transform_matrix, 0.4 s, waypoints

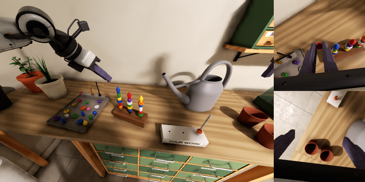R 392 -387 327, 0 0 -100, 94 34 0, 128. L 538 194 242, 54 -30 -79, -49 -87 -1, 16. Base. Head 6 35. Camera 157 9 442, 81 9 -57, 10 -99 0
right matrix: -0.338 0.941 0.000 0.392 0.941 0.338 -0.002 -0.387 -0.002 -0.001 -1.000 0.327; gripper: 0.128
left matrix: 0.685 -0.491 0.538 0.538 -0.390 -0.871 -0.299 0.194 0.615 -0.006 -0.788 0.242; gripper: 0.016
base: 0.000 0.000 0.000
head: 0.104 0.611

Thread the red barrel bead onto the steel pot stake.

right matrix: -0.338 0.941 0.000 0.392 0.941 0.338 -0.001 -0.387 -0.001 0.000 -1.000 0.327
left matrix: 0.613 -0.625 0.483 0.501 -0.492 -0.780 -0.386 0.086 0.618 -0.002 -0.786 0.249; gripper: 0.000
